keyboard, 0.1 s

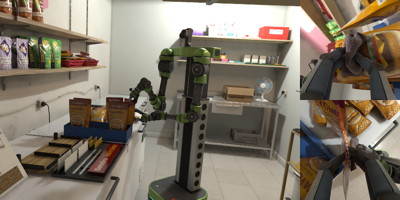R -142 399 2005, -29 90 31, 73 0 69, 0, tips 0 -9 147, 12 2 146, -12 4 148. L -126 474 2026, -95 -32 -3, -25 81 -53, 0, tips 0 11 145, 12 -7 147, -12 -5 147. Base. Camera 1477, 1 17 99, 100 -6 0

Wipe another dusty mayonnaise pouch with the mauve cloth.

L> d1 f23 w1 x1
